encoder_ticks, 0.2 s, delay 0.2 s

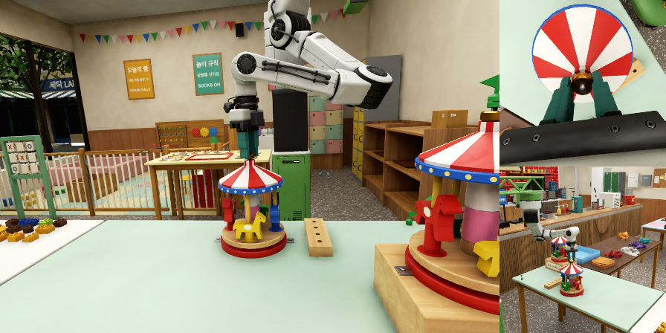R joints -48 55 99 128 -57 -104 -136, 592 -126 271, -1 0 -100, -84 54 0, 29. Torso joints 608. Base. Camera 1336 -18 382, -97 -14 -20, -13 99 -5
1506,2678,3172,3501,1395,860,497,29,608,0,0,2048

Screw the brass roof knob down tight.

1505,2669,3168,3504,1403,852,426,0,607,0,0,2048
